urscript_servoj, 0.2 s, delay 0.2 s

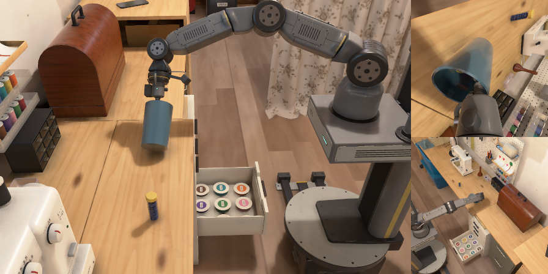R joints 21 65 33 53 14 66 -5, 711 63 862, 7 67 -74, 8 74 67, 40. Torso joints 401. Base. Camera 572 1005 1470, -1 -80 -60, -100 2 -1
servoj([0.3618, 1.1365, 0.5822, 0.9236, 0.2360, 1.1567, -0.0850])
rq_move(0)
set_torso([0.401])
set_base([0.000, 0.000, 0.0000])

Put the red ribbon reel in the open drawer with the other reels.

servoj([0.2586, 1.0871, 0.4994, 0.9066, 0.1543, 1.1552, 0.0223])
